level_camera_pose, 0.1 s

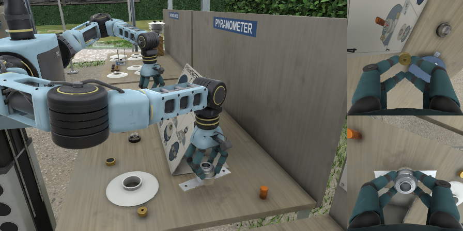R 77 414 568, 0 100 1, -88 1 -47, 31, tips 19 -23 131, 19 24 131, -19 25 131, -19 -23 131. L -105 349 1035, 0 100 0, -79 0 -61, 19, tips 19 17 130, 19 -18 131, -19 -7 127, -19 7 127. Base. Camera 498, -1 41 91, 100 3 0
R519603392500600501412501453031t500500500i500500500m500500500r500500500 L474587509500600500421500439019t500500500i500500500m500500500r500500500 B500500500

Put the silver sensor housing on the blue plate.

R508592385499600500419500441017t500526489i500461480m500461480r500538480 L474587509500600500421500439005t500491497i500516494m500503499r500497498
